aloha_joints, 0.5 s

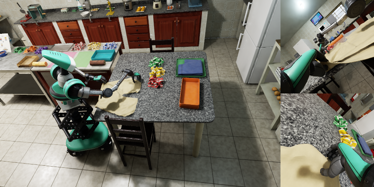R joints 69 22 -35 60 40 -66 -2, 732 -210 795, 1 -6 -100, 95 30 -1, 54, tips 15 12 124, 21 82 126, 4 81 126, -13 80 121, -28 82 110. L joints 70 63 -96 133 -37 -25 94, 432 5 806, 44 -48 -76, -46 60 -65, 0, tips 9 -52 119, 20 -53 124, 2 -62 128, -13 -50 122, -28 -52 109. Torso joints 166. Base. Camera -106 -1649 2109, 38 63 -68, 78 -61 -13
[1.220, 1.098, -1.667, 2.316, -0.641, -0.435, 1.644, 0.00, 0.009, -0.052, 0.119, 0.020, -0.053, 0.124, 0.002, -0.062, 0.128, -0.013, -0.050, 0.122, -0.028, -0.052, 0.109, 1.209, 0.391, -0.618, 1.043, 0.700, -1.152, -0.035, 0.56, 0.015, 0.012, 0.124, 0.021, 0.082, 0.126, 0.004, 0.081, 0.126, -0.013, 0.080, 0.121, -0.028, 0.082, 0.110, 0.166, 0.000, 0.000, 0.000]

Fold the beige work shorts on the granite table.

[1.222, 1.098, -1.668, 2.317, -0.638, -0.436, 1.643, 0.00, 0.019, -0.073, 0.106, 0.020, -0.034, 0.115, 0.004, -0.045, 0.119, -0.013, -0.050, 0.122, -0.028, -0.053, 0.109, 1.205, 0.391, -0.619, 1.042, 0.700, -1.148, -0.036, 0.20, 0.015, 0.020, 0.124, 0.021, 0.073, 0.126, 0.004, 0.076, 0.125, -0.013, 0.075, 0.121, -0.028, 0.077, 0.110, 0.165, 0.000, 0.000, 0.000]
